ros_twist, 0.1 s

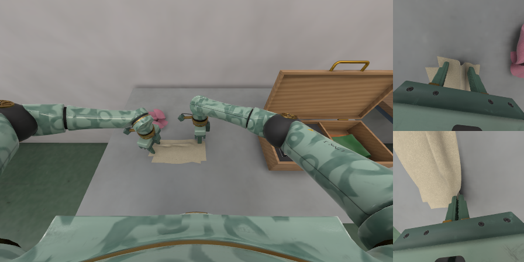R 470 -15 25, -17 -1 -99, 99 1 -17, 3. L 438 206 14, 1 0 -100, 96 -28 1, 45. Base. Head 0 54. Camera 123 0 591, 58 0 -81, 0 -100 0

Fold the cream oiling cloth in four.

right_twist: {linear: {x: 0.000, y: 0.000, z: 0.000}, angular: {x: 0.00, y: 0.00, z: 0.00}}
right_gripper: {position: 0.006}
left_twist: {linear: {x: -0.001, y: 0.001, z: -0.011}, angular: {x: 0.00, y: 0.00, z: 0.00}}
left_gripper: {position: 0.045}
cmd_vel: {linear: {x: 0.000, y: 0.000}, angular: {z: 0.00}}
head: {pan: 0.00, tilt: 0.00}
